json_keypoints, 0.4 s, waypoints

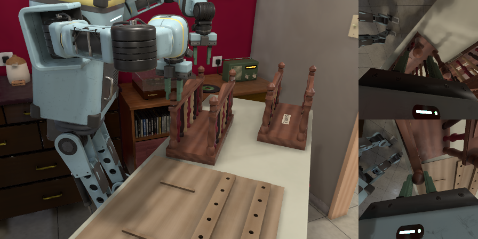R 327 -177 231, 0 0 -100, 94 -34 0, 28. L 431 166 269, 0 0 -100, 98 18 0, 46. Base. Camera 373 -1125 585, -3 91 -42, 100 4 2
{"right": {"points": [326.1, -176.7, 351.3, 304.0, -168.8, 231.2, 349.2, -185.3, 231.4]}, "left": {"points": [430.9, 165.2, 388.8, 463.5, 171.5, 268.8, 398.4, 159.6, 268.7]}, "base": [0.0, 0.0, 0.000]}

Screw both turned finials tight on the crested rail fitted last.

{"right": {"points": [326.3, -176.6, 349.3, 317.3, -173.4, 229.3, 336.3, -180.5, 229.4]}, "left": {"points": [430.7, 165.2, 351.7, 463.1, 172.7, 231.7, 398.4, 158.4, 231.7]}}
